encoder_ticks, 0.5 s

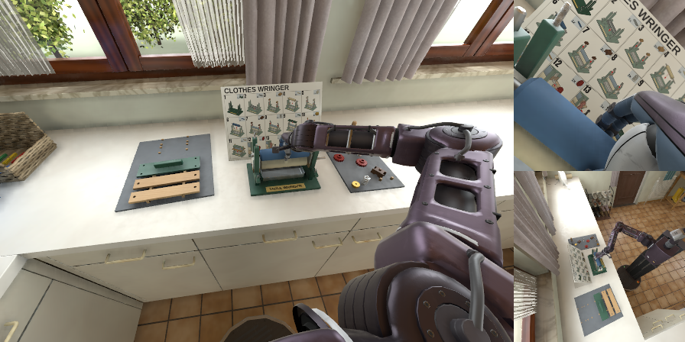R joints 97 75 -111 109 39 -55 77, 525 -367 128, 16 -6 -98, 92 -35 17, 35, tips 12 16 104, 20 63 105, 5 64 105, -8 36 47, -18 35 43. Torso joints 775. Base. Head -28 46. Camera 122 -41 563, 61 -32 -72, -47 -88 0
3148,2897,783,3292,2496,1423,2921,35,12,16,104,20,63,105,5,64,105,-8,36,47,-18,35,43,775,0,0,2048,1730,2572

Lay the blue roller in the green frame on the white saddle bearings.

3147,2896,783,3290,2496,1423,2921,49,12,7,105,20,72,106,5,72,105,-8,36,48,-18,35,44,775,0,0,2048,1730,2572
